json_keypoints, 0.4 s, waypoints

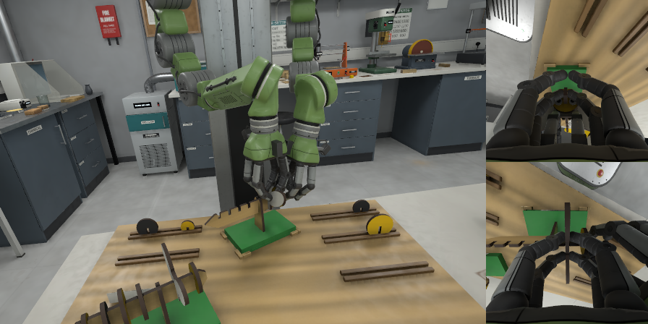R 445 13 123, 1 0 -100, -45 89 0, 0, tips 19 -7 146, 18 9 146, -18 8 146, -18 -8 146. L 421 71 95, 12 -27 -95, 92 39 0, 0, tips 18 9 144, 18 -7 144, -18 -11 146, -18 7 147. Base. Camera 1011 -63 442, -92 4 -39, 7 99 -8
{"right": {"points": [444.0, 13.1, 243.5, 449.6, 4.3, 123.5, 440.6, 22.5, 123.5], "thumb": [18.6, -7.3, 146.0], "index": [18.4, 8.9, 145.9], "middle": [-18.4, 8.3, 146.0], "ring": [-18.4, -8.1, 146.0]}, "left": {"points": [407.3, 103.5, 209.7, 430.4, 74.5, 95.2, 411.8, 66.7, 95.2], "thumb": [18.4, 9.0, 143.9], "index": [18.4, -7.2, 144.5], "middle": [-18.4, -10.9, 146.5], "ring": [-18.4, 6.9, 146.8]}, "base": [0.0, 0.0, 0.000]}

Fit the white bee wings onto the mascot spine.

{"right": {"points": [444.1, 13.1, 242.5, 450.7, 1.7, 122.5, 439.1, 24.9, 122.5], "thumb": [18.6, -10.0, 145.4], "index": [18.4, 12.8, 146.3], "middle": [-18.4, 12.0, 146.4], "ring": [-18.4, -11.7, 146.4]}, "left": {"points": [407.6, 103.4, 209.9, 430.6, 74.3, 95.4, 412.1, 66.6, 95.4], "thumb": [18.4, -3.8, 138.0], "index": [18.4, 10.1, 135.0], "middle": [-18.4, 13.4, 134.1], "ring": [-18.4, -16.9, 133.3]}, "base": [0.0, 0.1, 0.000]}
